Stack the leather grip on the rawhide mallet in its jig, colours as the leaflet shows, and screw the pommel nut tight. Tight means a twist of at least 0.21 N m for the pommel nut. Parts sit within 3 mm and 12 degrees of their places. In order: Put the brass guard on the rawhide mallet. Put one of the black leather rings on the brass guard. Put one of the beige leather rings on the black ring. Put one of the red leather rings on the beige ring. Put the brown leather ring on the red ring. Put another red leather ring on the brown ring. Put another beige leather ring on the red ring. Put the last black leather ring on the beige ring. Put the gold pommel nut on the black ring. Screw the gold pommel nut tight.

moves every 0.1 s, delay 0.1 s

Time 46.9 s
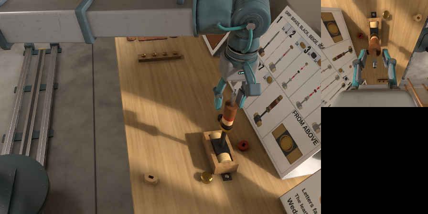C546 R543623381500600500401500485043e519570387

R526528517487528507500
R534535502482534507500
R538541492479538506500
R535547488477538505500
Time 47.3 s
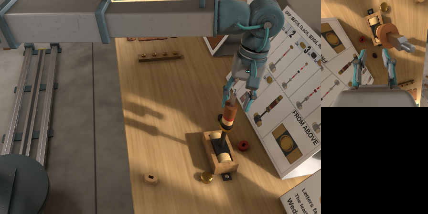C546 R552633388489598485402492520043e531578399

R529553488477536503500
R519552490481528501500
R511545494488517500500
R504531498
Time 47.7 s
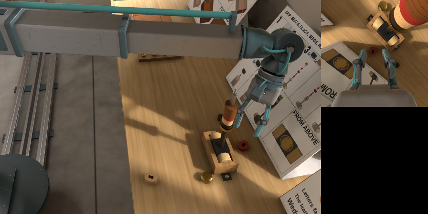C546 R562651384475592468418498558043e550597404

R501516500498502500500
hold
hold
R500500500
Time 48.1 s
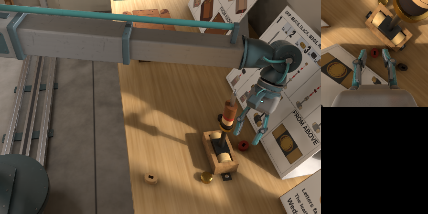C546 R562657384474590466421500561043e552604406

hold
R500504500
R500510500
R500516500
R501521500500499500500
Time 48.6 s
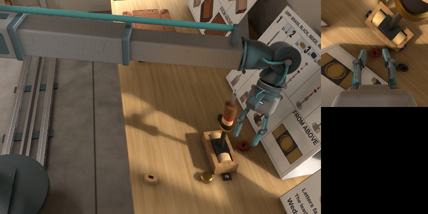C546 R562658384474591466420500561043e552606406

R500520500
R500516500
R500510500
hold
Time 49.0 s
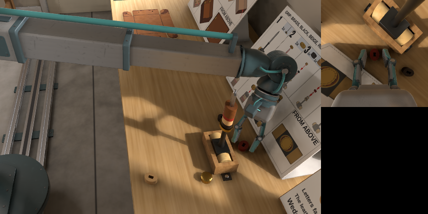C546 R562664384474590466420500560043e552611406

hold
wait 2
R500500500500500500478
hold
hold
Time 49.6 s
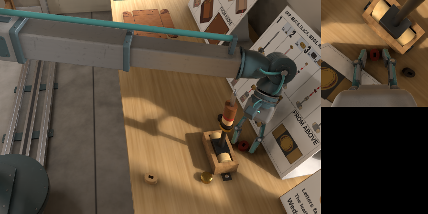C546 R563666384474591466420500560043e552613406

hold
hold
hold
R500493500500500500493
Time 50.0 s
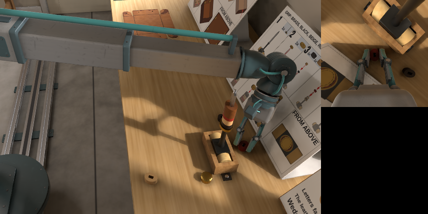C546 R563666384474591466420500560026e552613406

R500482500500500500504
R500463500
R499443500
R499428500500498500500
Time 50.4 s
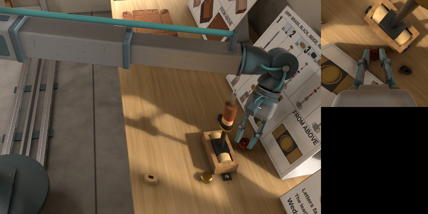C546 R563660384474591466420500560026e552608406

R499421499501493500500
R499420499502483499500
R498422498503471499500
R494425497502462499500
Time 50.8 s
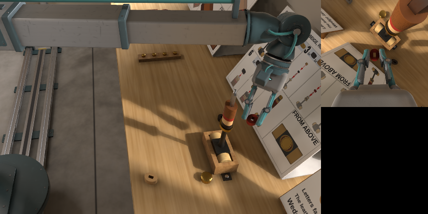C546 R562638384476591466417500556026e550584406

R487428494500458499500
R477438489498459500500
R464451484497463500500
R459469481497472500500
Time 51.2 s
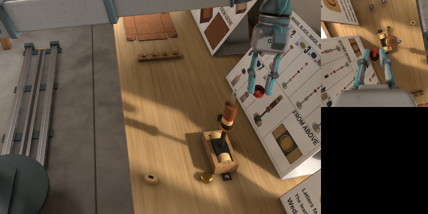C546 R559609382496592460400500510026e536562407

R461485483498483500500
R472496487
R485500493
hold
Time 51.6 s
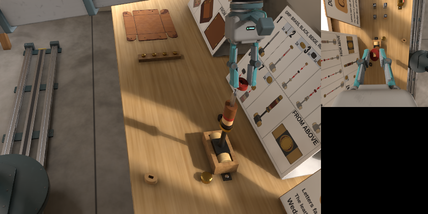C546 R545601377507591459401500484026e517556403

hold
hold
R500505502
R499510503
